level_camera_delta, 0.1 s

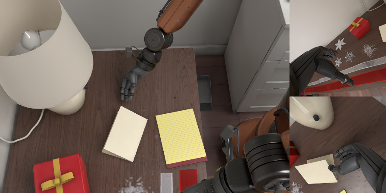R -98 876 427, -23 37 -90, -51 75 43, 28, tips 13 19 104, 18 60 105, 3 60 105, -10 60 102. L 69 655 83, 0 100 0, 92 0 39, 81, tips 13 10 103, 18 -89 104, 3 -89 105, -11 -90 102. Camera 1693, -4 90 44, 100 5 0

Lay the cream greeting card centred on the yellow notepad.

R495502487500500500498t500503499i500499500m500499500r500499500 L500500500
